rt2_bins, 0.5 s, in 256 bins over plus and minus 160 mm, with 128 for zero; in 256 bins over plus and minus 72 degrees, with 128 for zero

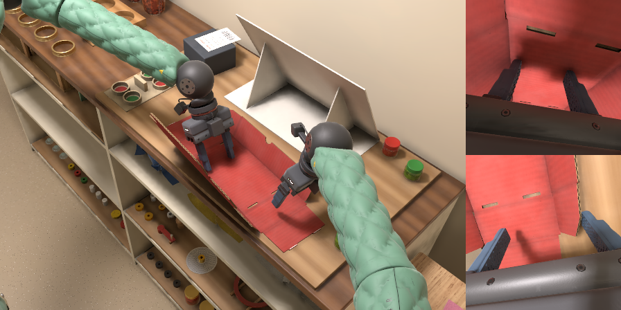R 799 29 58, -4 31 -95, 99 13 0, 100. L 708 220 30, 5 -43 -90, 99 13 0, 60. Base. Camera 306 -531 939, 35 59 -72, 87 -50 1

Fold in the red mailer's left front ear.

0 92 159 123 128 128 128 23 128 127 128 128 128 128 116 128 128 128
